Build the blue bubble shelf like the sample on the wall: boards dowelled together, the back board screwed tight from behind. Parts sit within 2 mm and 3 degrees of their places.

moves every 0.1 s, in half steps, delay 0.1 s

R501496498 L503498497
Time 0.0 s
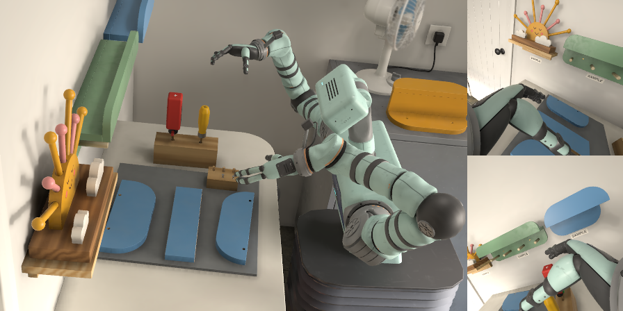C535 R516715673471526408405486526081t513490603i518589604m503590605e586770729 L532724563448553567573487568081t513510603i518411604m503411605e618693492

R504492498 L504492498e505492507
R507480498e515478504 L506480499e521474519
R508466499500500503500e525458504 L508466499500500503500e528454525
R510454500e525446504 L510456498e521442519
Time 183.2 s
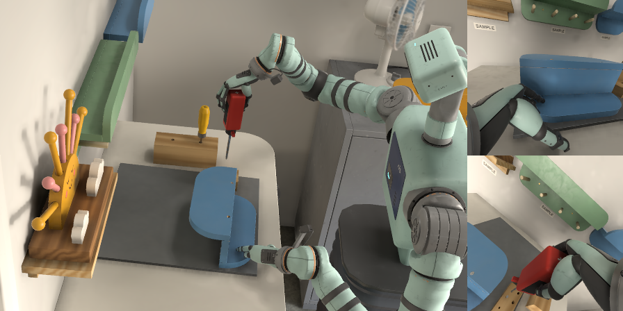C535 R520725625497599488400498507034t500515603i519559605m505565606e583729672 L540784555490564576599504510052t513505605i512418606m505463563e616779472

R498536506
R499524504
R500516503
R500506500 Li495508501
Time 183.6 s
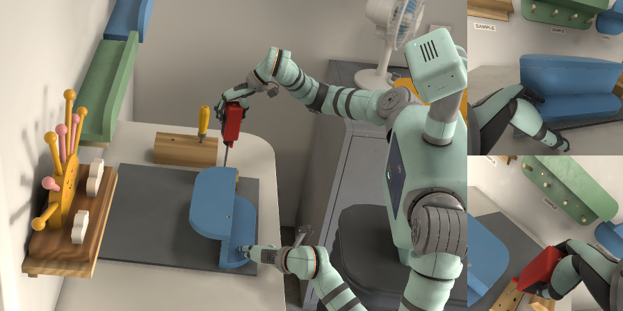C535 R519734626498599489400498507034t499515603i519559605m505565606e586735671 L540784555490564576599504510052t513505605i512418605m505463563e616779472

Li496507501
hold
hold
R496500502497500497500
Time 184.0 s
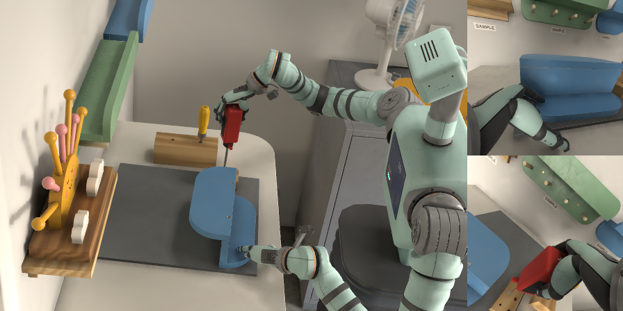C535 R519734626497599489400498507034t499515602i519559605m505565606e586735671 L540784555490564576599504510052t513505605i513417606m505463563e616779472

R492506501494500495500t507530492i498482494 Li495507500
R494508501e499514492
R497508500 Li495506500
R500508500
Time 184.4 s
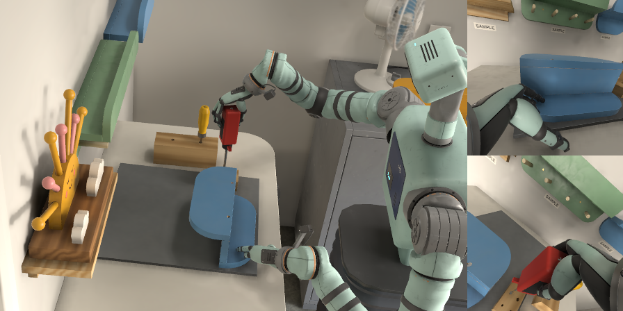C535 R518737626500599486400501507034t498515602i519559605m505565606e586738670 L540784555490564576599504510052t513505605i513417605m505463563e616779472

R501508498
R500506500
R500508500
R500510500
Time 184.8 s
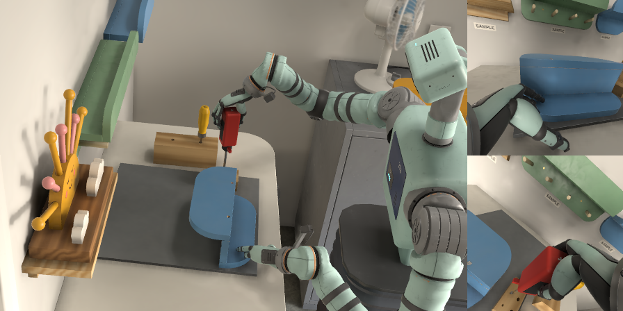C535 R518738626499599486400500507034t497516602i519559605m505565606e586739669 L541784555490564577599503510053t513505605i513416605m505463563e616779472

hold
R497502500
R497490500 Li495507501
R497474500
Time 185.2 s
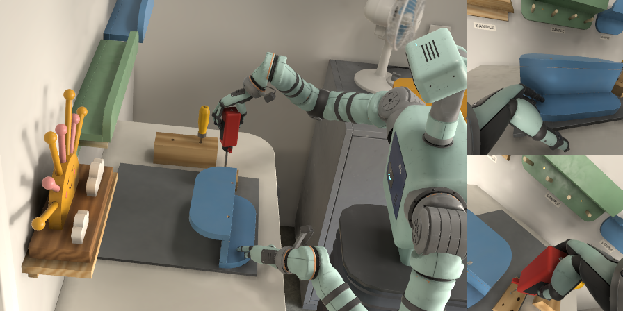C535 R518737626500599486400501507034t497515602i519559605m505565606e586738670 L540784555490564577599503510053t513505605i513417605m505463563e616779472

R500456500
R500440500e481456508
R500430497e478450505
R500418490e475432506
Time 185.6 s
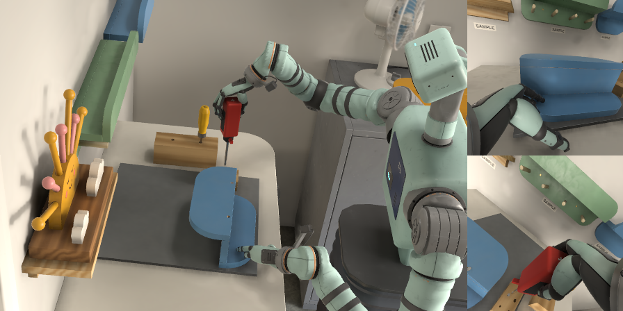C535 R518726626500599486400501507034t497516602i519559605m505565606e582729671 L540784555490564576599504510052t513505605i513417605m505463563e616779472

R501408480e472420503
R500414462
R501428442 Li495505501
R504456421
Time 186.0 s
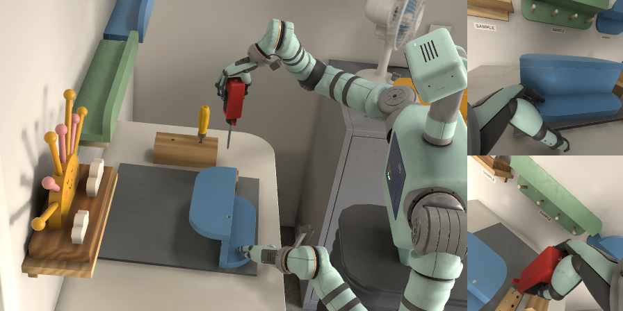C535 R518708618500599486400501507034t497516602i519559605m505565606e575711670 L540784555490564576599504510052t513505605i513417606m505463563e616779472

R504482408e457470458
R504496403t510530492m500486496 Li495505500
R502500402
R504502403e459480442
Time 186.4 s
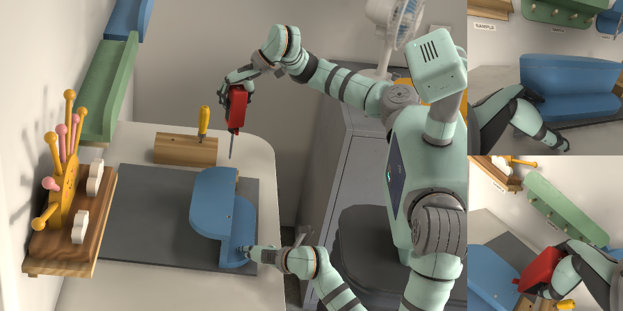C535 R519707597500599487400501507034t497516602i519559605m505565606e566704659 L540784555490564577599503510052t513505605i513417606m505463563e616779472

R505502401e459484433
R504500403
R504502406
R504500418
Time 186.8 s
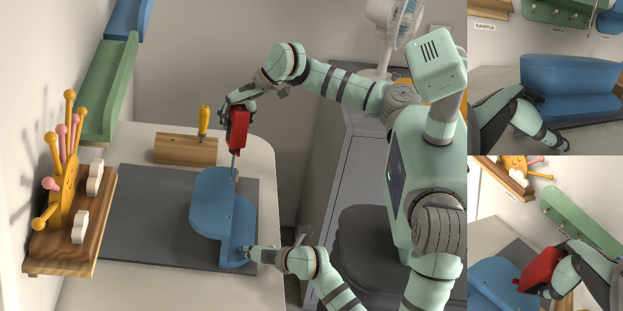C535 R520708575500599487400501507034t497516602i519559605m505565606e558699644 L540784555490564577599503510052t513505605i513417606m505463563e616779472

R503498433e480494445 Li494504500
R503498448
R502498463t511530492
R500498474
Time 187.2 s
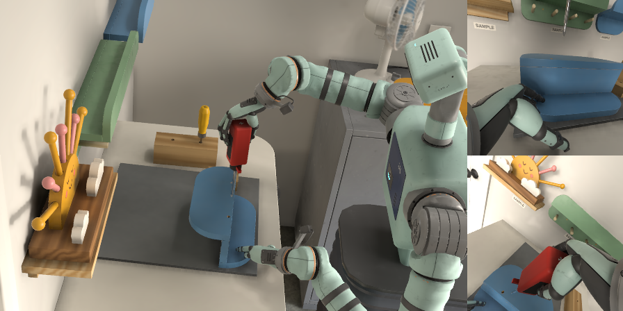C535 R521709563500599487400501507034t497516602i519559605m505565606e554697634 L540784555490564577599503510052t513505605i513417606m505463563e616779472

R501498483
R502496491
hold
hold
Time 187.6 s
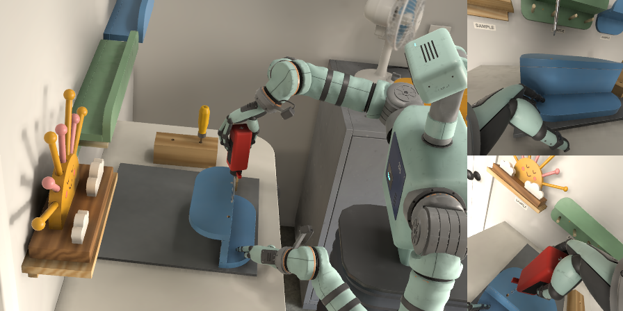C535 R521709560500599486400501507034t498515602i519559605m505565606e554696632 L540784555490564577599503510052t513505605i513417606m505463563e616779472

Li494504499
hold
hold
R500496503
R499496504
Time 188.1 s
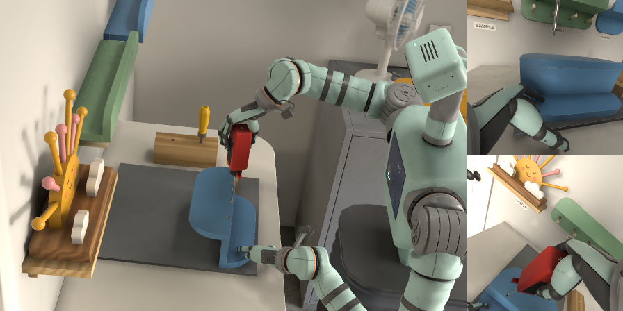C535 R521709560500599486400501507034t498515602i519559605m505565606e554696632 L540784555490564577599503510053t513505605i513416605m505463563e616779472

hold
Li493504501
hold
hold
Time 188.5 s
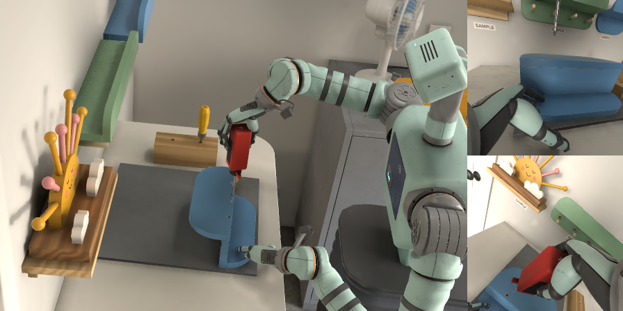C535 R521709561500599486400501507034t498515602i519559605m505565606e554696632 L540784555490564577599503510053t513505605i513416605m505463563e616779472

R500496528
R499498558
R498502586e520528567
R497502600e528534577
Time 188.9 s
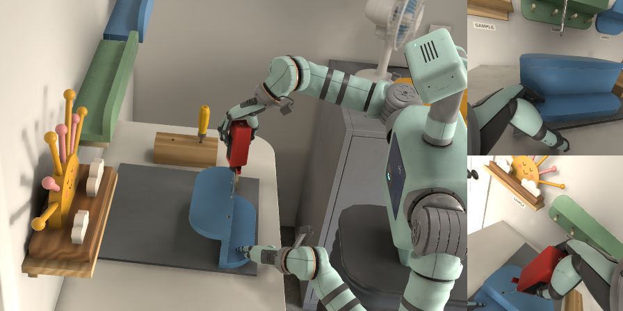C535 R520709569500599486400501507034t499515602i519559605m505565606e556700642 L540784555491563577599503509052t513505605i513417606m505463563e616779472

R497502606e536534580 Li493504499
R497502606
R497504606
R496502604502500501500e549534567 Li493504499
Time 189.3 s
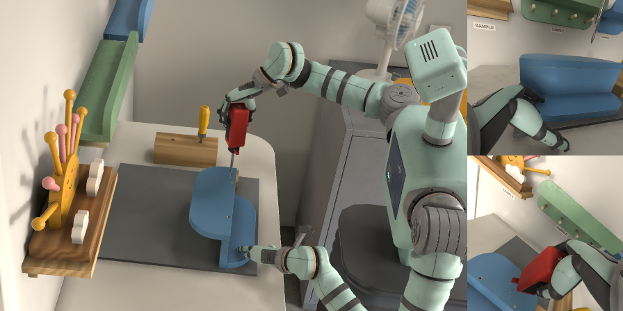C535 R520710592499599486400500507034t499515602i519559605m505565606e565707659 L540784555490564577599503510053t513505605i513416605m505463563e616779472

R496506604e549540557
R497514600e548542549
R497540584e547558538
R496566566e546572526
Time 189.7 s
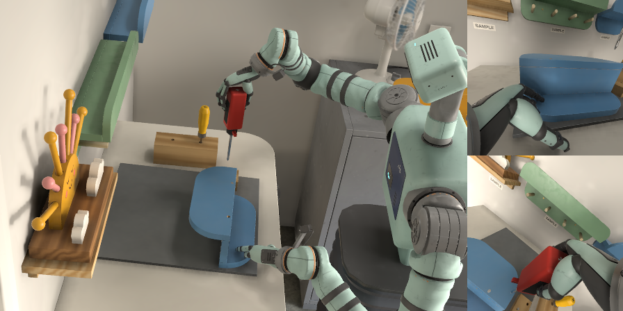C535 R519714614498599485400499507034t499515602i519559605m505565606e576718669 L540784556490564577599504510053t513505605i512416604m505463563e616779472

R498570547e540572514
R499564530e533564503 Li494505501
R499550520e524548499 Li494506501
R499536514
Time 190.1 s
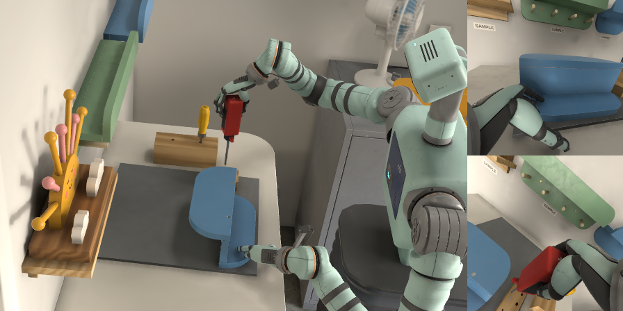C535 R518729624499599486400500507034t499515602i519559605m505565606e584732671 L540784556490564576599504510053t513505605i512416605m505463563e616779472

R500524510
R499516507
hold
hold
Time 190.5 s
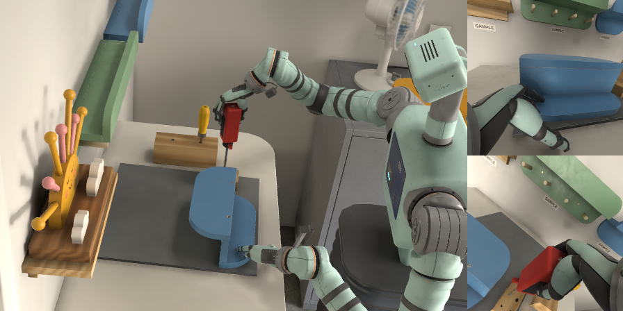C535 R518735627499599486400500507034t499515602i519559605m505565606e586736671 L540784556490564577599504510053t513505605i512416605m505463563e616779472

R500496497
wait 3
R500496497
Li495506501
hold
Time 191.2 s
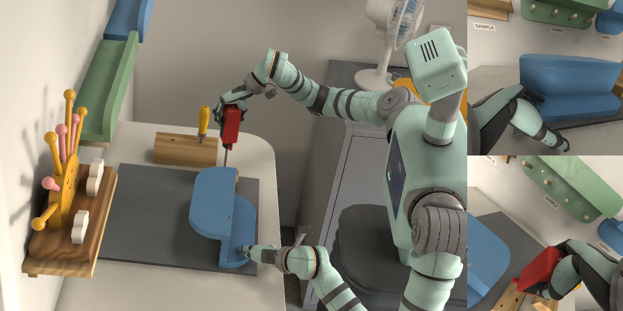C535 R518735626499599486400500507034t499515602i519559605m505565606e586736671 L540784556490564577599504510053t513505605i512416605m505463563e616779472

hold
Li495506500
hold
hold
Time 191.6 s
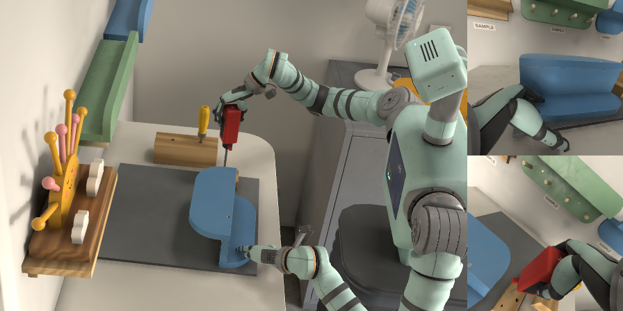C535 R518735626499599486400500507034t499515602i519559605m505565606e586736671 L540784556490564577599503510053t513505605i513417606m505463563e616779472

R500502500501500498500
R500506500
R500504500
R501504498
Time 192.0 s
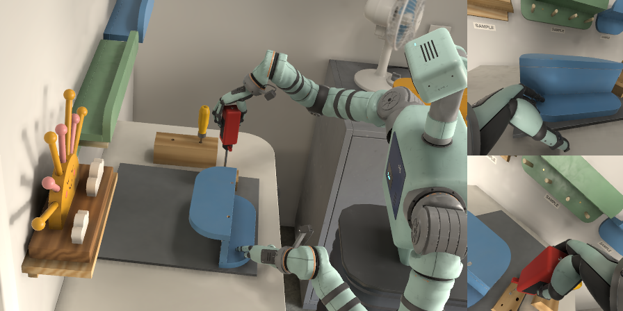C535 R518736626500599487400500507034t499515602i519559605m505565606e586736671 L540784556490564577599503510053t513505605i513416605m505463563e616779472

R501504498
R500504500
R500506500 Li494507500
R498508499
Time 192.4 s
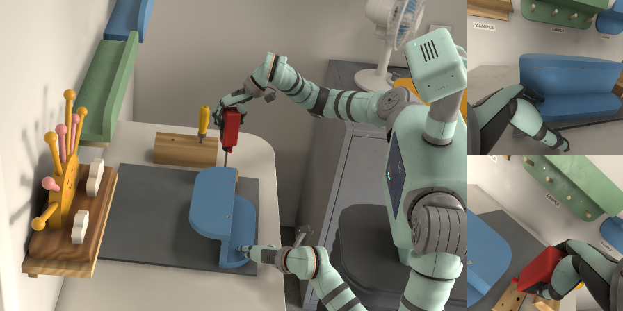C535 R518738626499599487400500507034t499515602i519559605m505564606e587737671 L540784556490564577599503510053t513505605i513416605m505463563e616779472

R498510499
Li494508501
R500510500
hold
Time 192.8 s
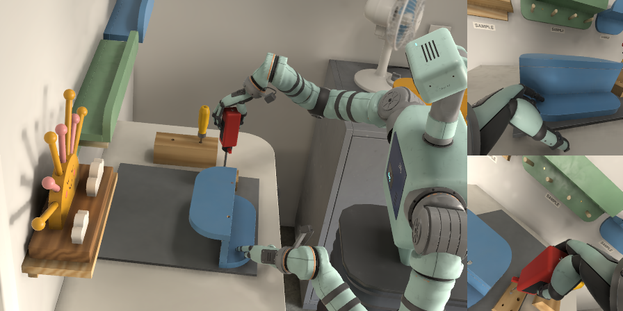C535 R518738626499599486400500507034t499515602i519559605m506565606e587738671 L541784556491564577599503509053t513505605i513415605m505463563e616779472

Li494509501
R499510502501500498500
Rt508530492
Li494510501
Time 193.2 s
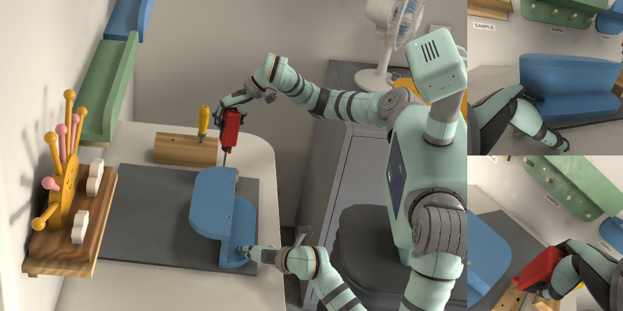C535 R518738626498599487400499507034t499516602i519560605m506565606e587738671 L541784556491564577599503509053t513505605i513415605m505463563e616779472

R498504499
hold
R501494498 Li494509501
R500490500
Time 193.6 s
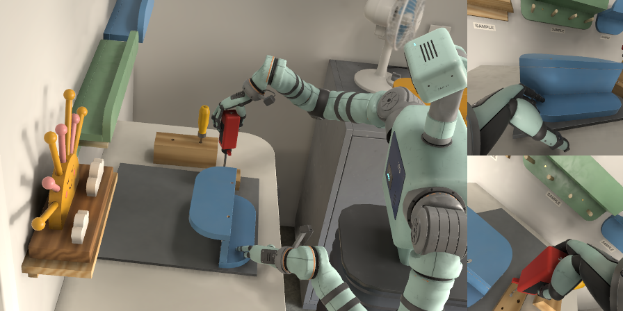C535 R518740626499599487400500507034t498516602i519559605m506565606e587739671 L540784556490564577599504510053t513505605i513416605m505463563e616779472

R500484500
R500480500
R501480498
R506484499
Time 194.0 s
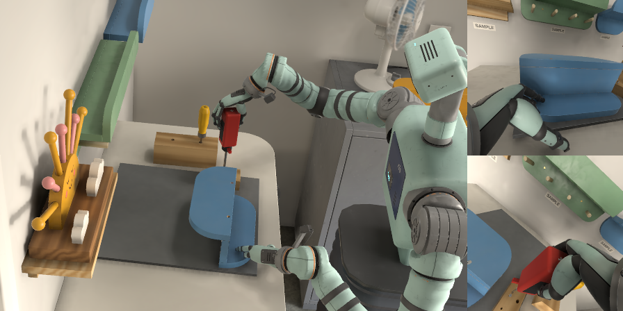C535 R518737626499599487400500507034t498516602i519559605m506565606e586736671 L540784556490564577599504510052t513505605i513417606m505463563e616779472

R512490502e503502503
Re504506501
hold
R501496498
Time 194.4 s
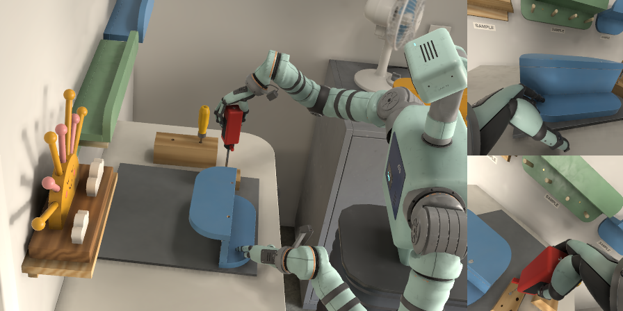C535 R520736627499599487400500507034t498516602i519559605m506565606e587736672 L540784556490564577599504510052t513505605i513417605m505463563e616779472

Rt511530492
hold
hold
R501498498
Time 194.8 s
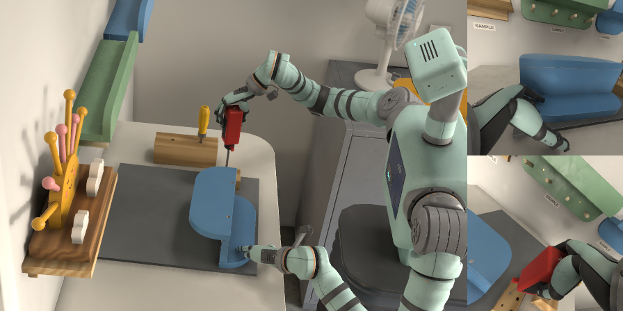C535 R520736627499599487400500507034t499516602i519560605m506565606e587736672 L540784556490564577599504510052t513505605i513417606m505463563e616779472

R503500497
R503502497
R501502498
R500502500
